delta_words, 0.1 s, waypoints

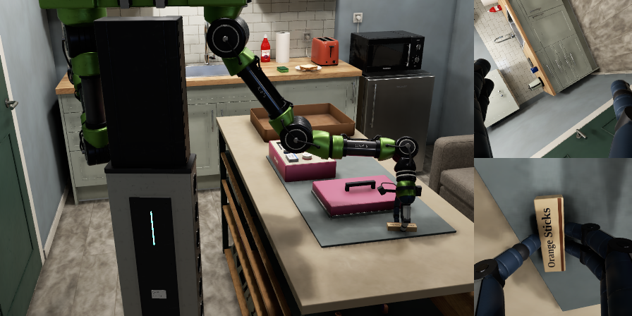R 513 798 1376, 0 100 0, 10 0 100, 23, tips 0 -21 145, 12 19 147, -12 19 147. L -580 520 1964, 14 45 88, -47 81 -34, 126, tips 0 75 145, 12 -74 147, -12 -74 147. Base. Camera 827, -1 38 93, 100 2 0

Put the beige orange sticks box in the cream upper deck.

R right 1 close 16t500509497i500495498m500493498 L right 0 tipaway 0 B500500500
